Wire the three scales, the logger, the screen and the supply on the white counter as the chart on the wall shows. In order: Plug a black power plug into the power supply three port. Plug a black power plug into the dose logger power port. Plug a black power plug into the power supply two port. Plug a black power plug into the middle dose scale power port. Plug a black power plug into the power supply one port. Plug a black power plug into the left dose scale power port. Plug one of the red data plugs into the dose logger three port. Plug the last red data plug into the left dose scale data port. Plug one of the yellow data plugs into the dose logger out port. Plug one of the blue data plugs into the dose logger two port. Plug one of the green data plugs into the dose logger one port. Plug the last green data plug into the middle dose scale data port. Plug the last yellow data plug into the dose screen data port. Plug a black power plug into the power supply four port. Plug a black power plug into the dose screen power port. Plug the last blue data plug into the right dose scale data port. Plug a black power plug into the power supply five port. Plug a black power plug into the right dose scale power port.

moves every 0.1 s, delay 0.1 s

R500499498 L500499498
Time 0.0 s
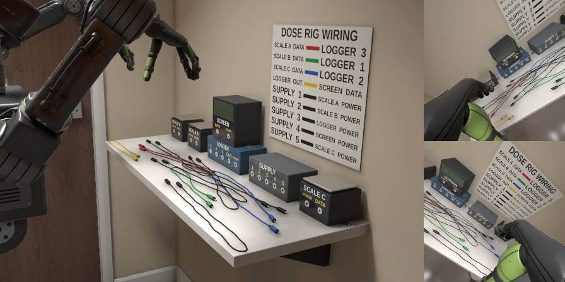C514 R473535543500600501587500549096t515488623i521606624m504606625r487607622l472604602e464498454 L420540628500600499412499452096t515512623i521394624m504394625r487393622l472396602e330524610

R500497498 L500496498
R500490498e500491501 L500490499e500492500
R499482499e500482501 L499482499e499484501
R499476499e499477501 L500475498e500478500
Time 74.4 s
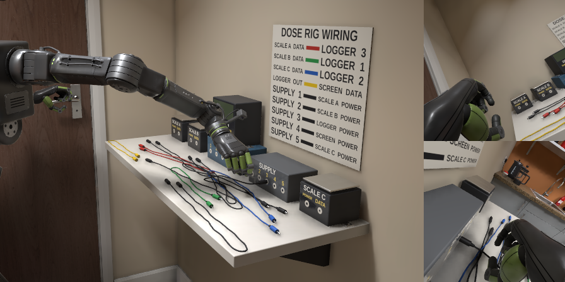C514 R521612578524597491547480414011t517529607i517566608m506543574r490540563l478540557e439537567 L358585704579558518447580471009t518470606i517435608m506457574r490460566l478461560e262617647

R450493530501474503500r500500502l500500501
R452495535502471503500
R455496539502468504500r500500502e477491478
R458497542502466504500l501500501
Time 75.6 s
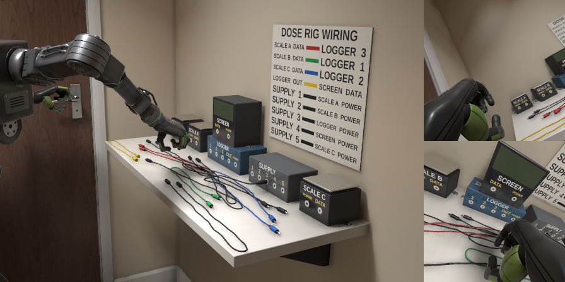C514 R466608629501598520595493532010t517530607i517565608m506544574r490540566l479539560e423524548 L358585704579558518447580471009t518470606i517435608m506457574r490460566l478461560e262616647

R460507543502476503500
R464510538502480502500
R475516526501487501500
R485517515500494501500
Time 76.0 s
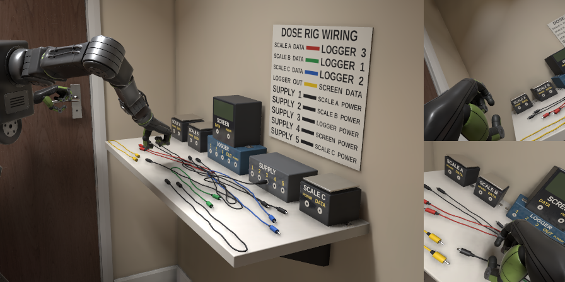C514 R449612647490597521577495563010t517530607i517565608m506544574r490540566l479539560e431526556 L358585704579559518447580471009t518470606i517435608m506457574r490460566l478461560e262616647

R494509506500498500500
R498502501
hold
hold
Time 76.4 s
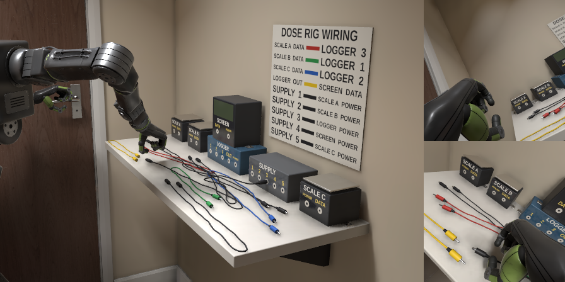C514 R445617651488597520573495568010t517530607i517565608m506544574r490540566l479539560e435530560 L358585705579559518447580471009t518470606i517435608m506457574r490460566l478461560e262616647

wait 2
R500499500
hold
R500499500
hold
R499499500
hold
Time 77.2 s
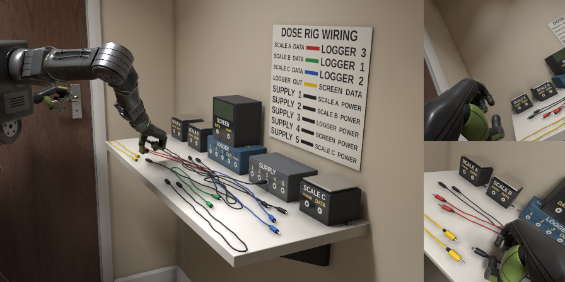C514 R445617651488597520573495568010t517530607i517565608m506544574r490540566l479539560e434530560 L358585704579558518447580471009t518470606i517435608m506457574r490460566l478461560e262616647

R497505504
R496513510
R496519511
R496521509
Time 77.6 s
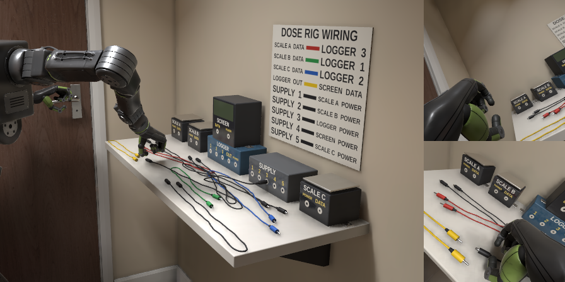C514 R444621654488597520573495568010t517530607i517565608m506544574r490540566l479539560e436532563 L358585704579558518447580471009t518470606i517435608m506457574r490460566l478461560e262616647

R497517505
R498511502
R499506500
hold
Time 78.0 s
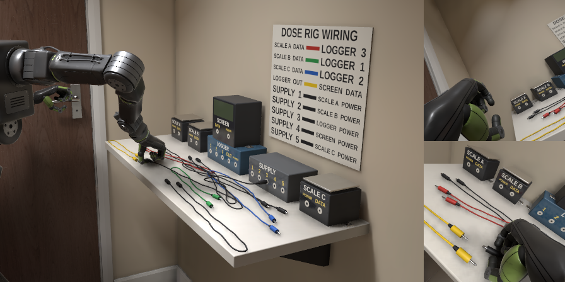C514 R444627656488597520573495568009t517530606i517565608m506544574r490540566l479539560e440536568 L358585705579558518447580471009t518470606i517435608m506457574r490460566l478461560e262616647

hold
Rt500499501
Rt500501501i500498500
R500499499t500504501i501495500
R500497500
R500496500i501495500
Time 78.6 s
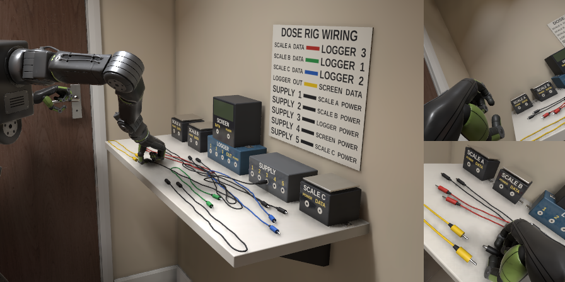C514 R444627655488597520573495568007t518531606i518563608m506544574r490540566l479539560e440536568 L358585704579558518447580471009t518470606i517435608m506457574r490460566l478461560e262616647

R499497500i500495500
Rt500501500i500495500
Rt500497500i500495500
Rt500505497i501494497r500500499l500500499
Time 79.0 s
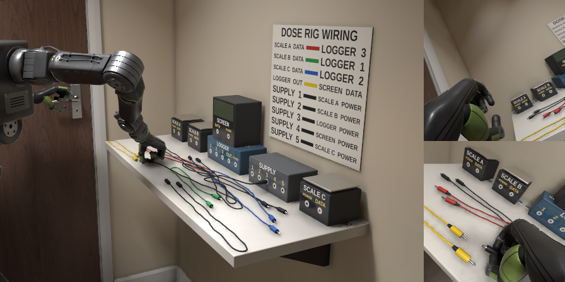C514 R444627655488597520573495568001t518534607i518558608m506544574r490540566l479539560e440536568 L358585705579559518447580471009t518470606i517435608m506457574r490460566l478461560e262616647

Rt502515490i503487490m500500497r500500497l500500498
Rt503525484i505481484l500500497
Rt503524484i505480483m500500497r500500497l501500497
Rt503525484i505477483m500500497r500500497
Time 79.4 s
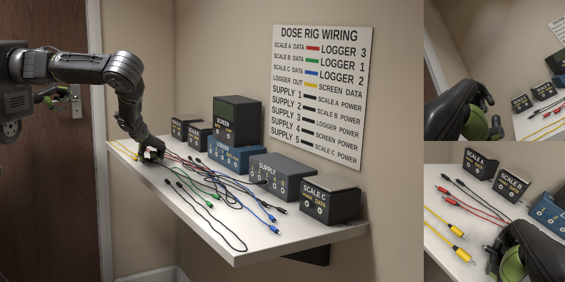C514 R444627655488597520573495568000t518535605i519556608m506544572r491540564l479539558e440536568 L358585705579559518447580471009t518470606i517435608m506457574r490460566l478461560e262616647

Rm500500497l501501497
R499496500500501500500m500500497r499500497
R500483500500502501500i506477481m500500497l500500498
R503470497501505503500m500500497r500500497l500500498
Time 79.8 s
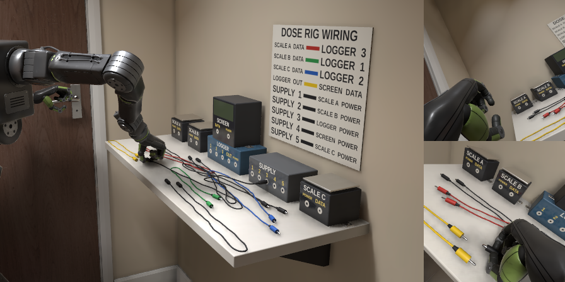C514 R444626655488597520574495567000t518536606i519556608m506544568r490540561l480540555e440536568 L358585705579559518447580471009t518470606i517435608m506457574r490460566l478461560e262616647

R515464485501516507500e482486475
R528466474502528512500i506477481m500500497r500501497l500501498e478485471
R535477468503535515500e481487478
R536488467502537516500e487492487
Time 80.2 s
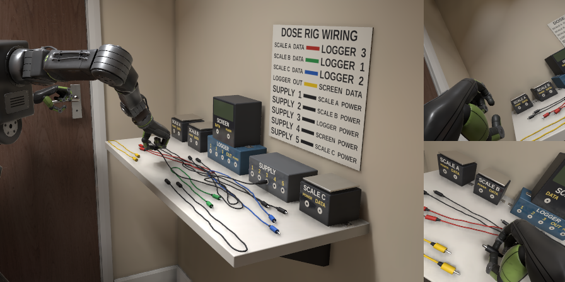C514 R450613649484595525588502548000t518536606i519556608m506544565r491540558l479540553e433530558 L358585705579558518447580471009t518470606i517435608m506457574r490460566l478461560e262616647

R535495469502537517500m500501499r500501499l500501499e491495490
R534497470503537517500e494498494
R533499471503538517500
R532501471502538517500r499502499l500501500
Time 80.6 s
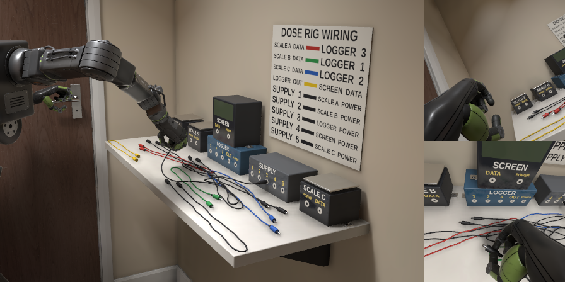C514 R466609636478589540597526495000t518536606i519556608m506545563r490541557l478541551e428527553 L358585704579559518447580471009t518470606i517435608m506457574r490460566l478461560e262616647

R532503470502537516500
R535505469502537516500
R539508468502536516500e510509510
R541511471502532514500e514514514
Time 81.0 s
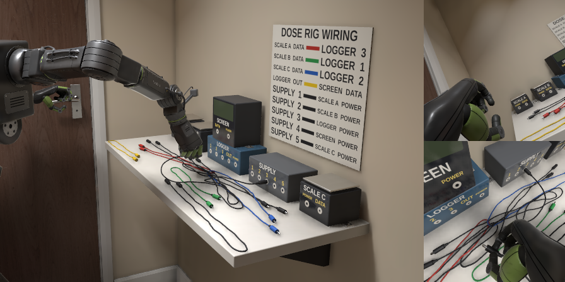C514 R482611624483582554570549447000t518536606i519556608m506545563r490543556l478542551e430528554 L358585704579558518447580471009t518470606i517435608m506457574r490460566l478461560e262616647

R536513483501522510500
R527513495500512505500
R514509501
R504502501
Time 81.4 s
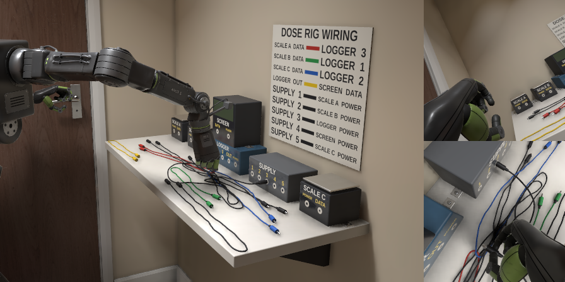C514 R498617616490579561539559429000t518536606i519556608m506545563r490543556l478542551e436533562 L358585704579559518447580471009t518470606i517435608m506457574r490460566l478461560e262616647

R499498500500501499500
hold
hold
hold
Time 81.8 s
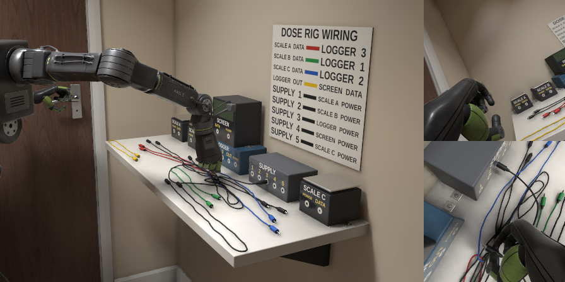C514 R499617616492579561538559429000t518536606i519556608m506545563r490543556l478542551e436533563 L358585704579558518447580471009t518470606i517435608m506457574r490460566l478461560e262616647

hold
hold
hold
R507499505500499500500
R516500510500497499500
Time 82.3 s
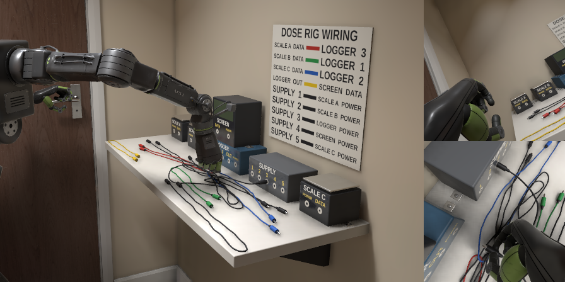C514 R499617616492579561538559429000t518536606i519556608m506545563r490543556l478542551e436533563 L358585704579558518447580471009t518470606i517435608m506457574r490460566l478461560e262616647

R520502514
R519502513500498499500
R516504510
R512505507
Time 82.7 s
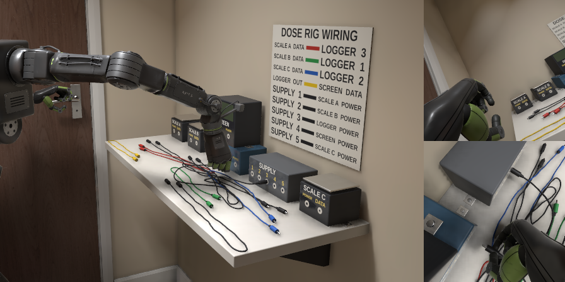C514 R507618621490579561541559430000t518536606i519556608m506545563r490543556l478542551e441536570 L358585705579559518447580471009t518470606i517435608m506457574r490460566l478461560e262616647

R508503505
R506501503t503523484i506477480
R505500503
R505499503
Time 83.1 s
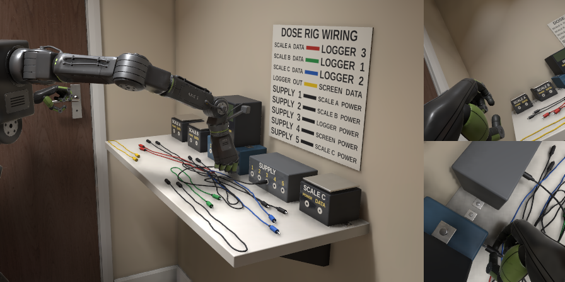C514 R512621624490579561541559430000t518536606i519556608m506545563r490543556l478542551e444537576 L358585705579559518447580471009t518470606i517435608m506457574r490460566l478461560e262616647

hold
R501499501
hold
hold
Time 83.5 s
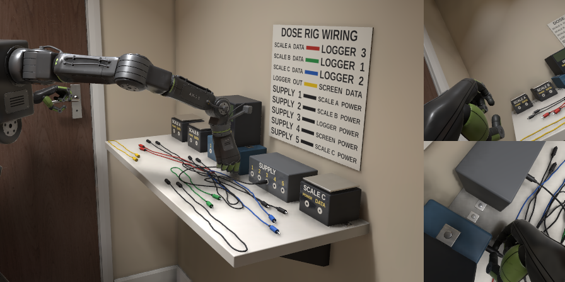C514 R513621624490579560541559430000t518536606i519556608m506545563r490543556l478542551e444538578 L358585704579558518447580471009t518470606i517435608m506457574r490460566l478461560e262616647

R502498503500503502500
R505498505498506504500
R506498506497508505500
R507497507498508505500
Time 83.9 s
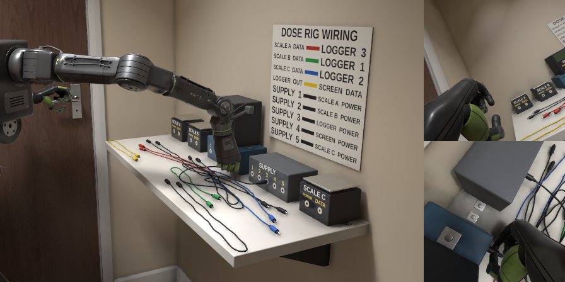C514 R513621625490579560537559428000t517536606i519556608m506545563r490543556l478542551e445538581 L358585704579558518447580471009t518470606i517435608m506457574r490460566l478461560e262616647

R508498507498508505500
R508498507498507504500
R507497507
Rt507523483i506476480
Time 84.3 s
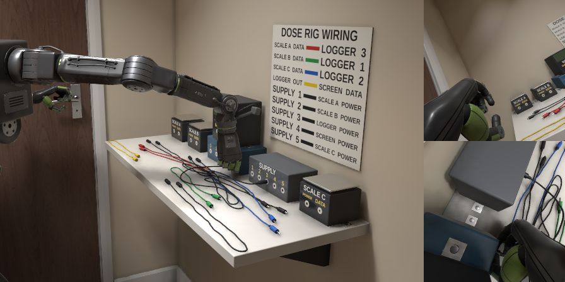C514 R515620626491581558524558422000t514537606i518556609m506545563r490543556l478542551e447540588 L358584704579558518447580471009t518470606i517435608m506457574r490460566l478461560e262616647

R504498504502496496500
R501499502503492494500
R501499502503494495500
hold
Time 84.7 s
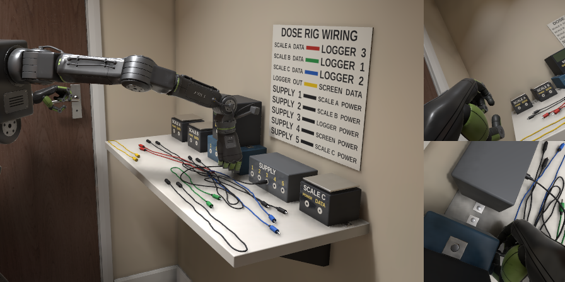C514 R515620626491581559530558424000t514537606i518556609m506545563r490543556l478542551e447539586 L358585704579558518447580471009t518470606i517435608m506457574r490460566l478461560e262616646

R501498503
hold
hold
R499498502t505518488i504481486
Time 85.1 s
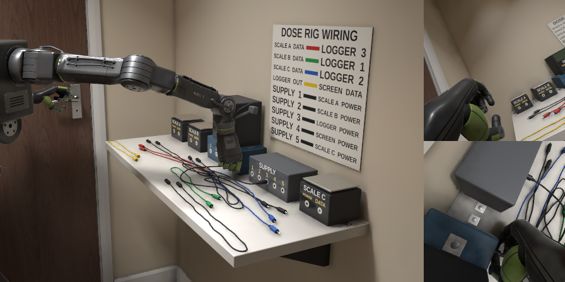C514 R515621626491580559532559426000t514537606i518556609m506545563r490543556l478542551e446539584 L358585704579558518447580471009t518470606i517435608m506457574r490460566l478461560e262616647

R498498501t502507496i502493496
R498497501t500499500i500501500
Rt499497500i499503500
Rt499495501i499505500
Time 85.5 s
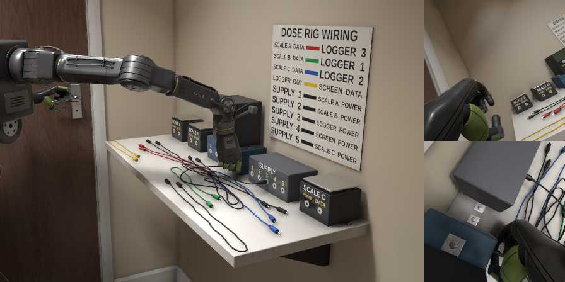C514 R515620626491580559532559426000t515536606i519558609m506545563r490543556l478542551e446539583 L358585704579559518447580471009t518470606i517435608m506457574r490460566l478461560e262616647

R496497501t501491502i499508499m500499505r500498504l501498503
R489489496t502495500i499508498m500498507r500499503l500499503
R480481491499499500500t503498500m500498508r500498507l500499504
R466479489498493497500i499500500m500500506r500500504l500499502
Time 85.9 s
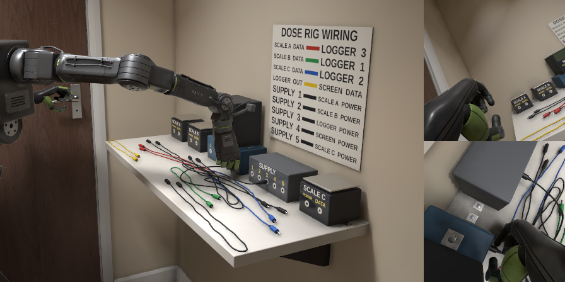C514 R512618625491580559533559426011t516529607i518566607m506543568r490542559l478541554e445538580 L358585705579559518447580471009t518470606i517435608m506457574r490460566l478461560e262616647

R458480493497485492500i500498501m500501504r500500504l501498504e477490456
R463486507494476487500m500501503r500500502e482492470
R473492524492470484500r500500502l501499503e493496489
R482497533491467483500r500500502
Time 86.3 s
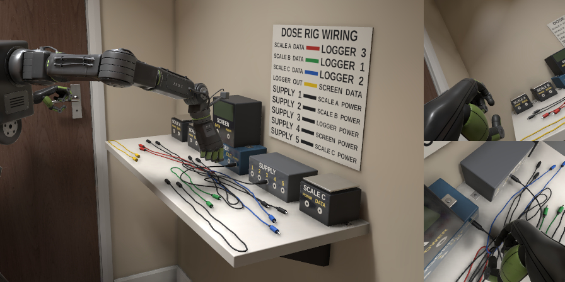C514 R497611624489586551560546435010t517529607i517565608m506543574r490541564l478539558e437533564 L358585704579558518447580471009t518470606i517435608m506457574r490460566l478461560e262617647

R488499534492467482500r500500502l500500502
R489500534492467482500r500499501
R489499534492468482500r500499501
R488501536492468482500
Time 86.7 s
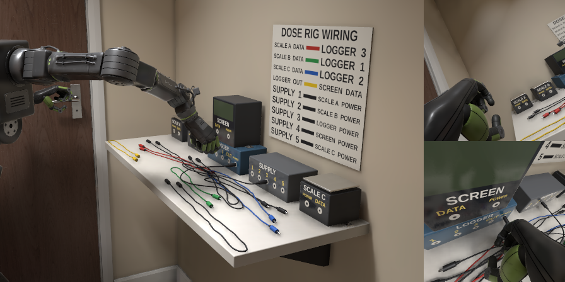C514 R492611638492594534593519470010t517530607i517565608m506543574r490541566l478539560e438532565 L358585705579559518447580471009t518470606i517435608m506457574r490460566l478461560e262616647

R487504537492469483500
R490511530494478487500
R494515519497487493500
R497510509499494497500
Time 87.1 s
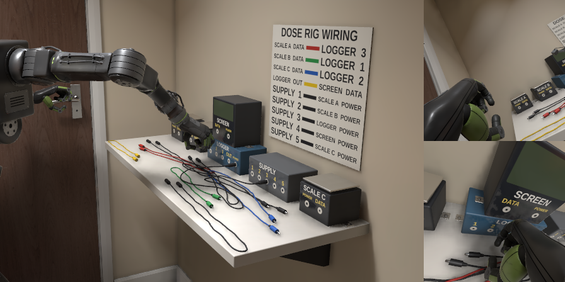C514 R487615652502597523600496507010t517530607i517565608m506543574r490540566l478539560e442534572 L358585705579559518447580471009t518470606i517435608m506457574r490460566l478461560e262616647

hold
hold
hold
hold
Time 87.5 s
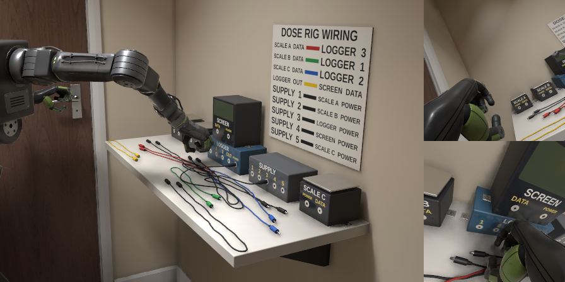C514 R487617653503597523599495510010t517530607i517565608m506543574r490540566l478539560e443535574 L358585705579559518447580471009t518470606i517435608m506457574r490460566l478461560e262616647

hold
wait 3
R500506505500504500500
R500515511500507500500
R500520512499507500500
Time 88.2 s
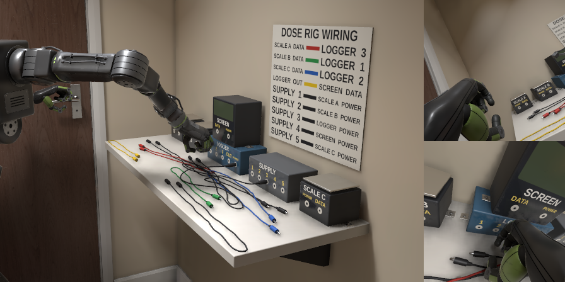C514 R487618654503597523600495508010t517530607i517565608m506543574r490540566l478539560e443535575 L358585704579558518447580471009t518470606i517435608m506457574r490460566l478461560e262616647

R500520508499506500500
R499515504
R499509500
R499504499
